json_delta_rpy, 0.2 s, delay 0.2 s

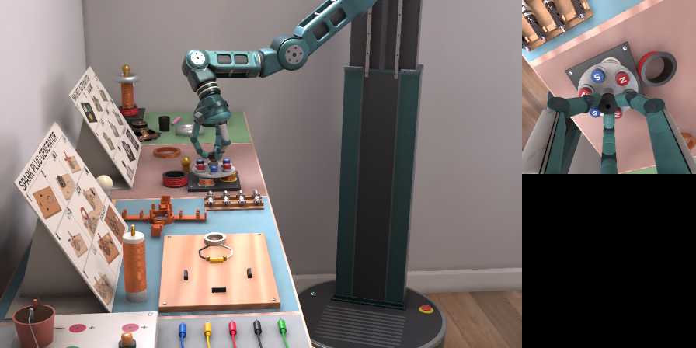R 411 -381 884, 0 0 -100, -53 -85 0, 23, tips 0 -22 151, 16 9 151, -16 9 150. Base. Camera 2236 277 1470, -91 -26 -31, -28 96 1

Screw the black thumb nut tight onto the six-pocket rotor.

{"arm": {"position": {"x": 0.8, "y": 0.8, "z": -0.8}, "rotation": {"roll": 0.0, "pitch": 0.1, "yaw": -24.1}, "grip": 0.05, "thumb": {"thumb_x": 0.0, "thumb_y": 2.9, "thumb_z": -1.0}, "index": {"index_x": -2.0, "index_y": -2.0, "index_z": -2.0}, "middle": {"middle_x": 3.0, "middle_y": -2.0, "middle_z": -2.0}}}
